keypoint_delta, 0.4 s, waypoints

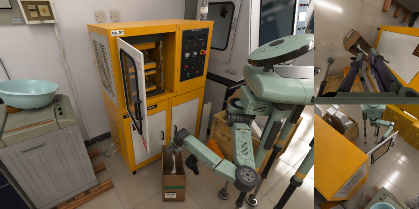R 84 860 808, -19 91 36, -67 -39 63, 17. Camera 1600, -1 51 86, 100 2 0

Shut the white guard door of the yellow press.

R474431418493492520509493513
